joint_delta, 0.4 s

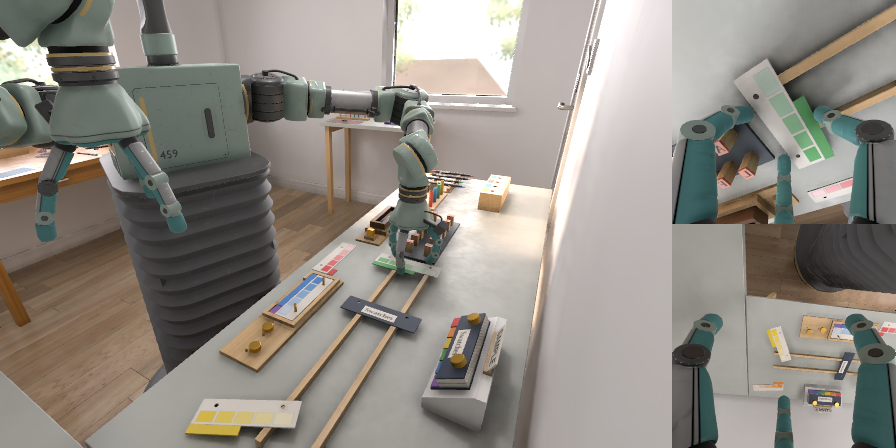R joints 103 38 -76 113 -121 134 119, 422 -163 289, 0 0 -100, 0 100 0, 142, tips 0 -82 147, 71 41 147, -71 41 147. L joints 79 66 -96 113 -128 92 -46, 419 358 27, 0 0 -100, 40 -92 0, 77, tips 0 46 146, 40 -23 146, -40 -23 146. Torso joints 302. Base. Camera 910 -190 460, -74 52 -43, 59 81 -3

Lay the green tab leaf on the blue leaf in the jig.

L500500500500500500500490t500495500i496503500m504502500 B500500500
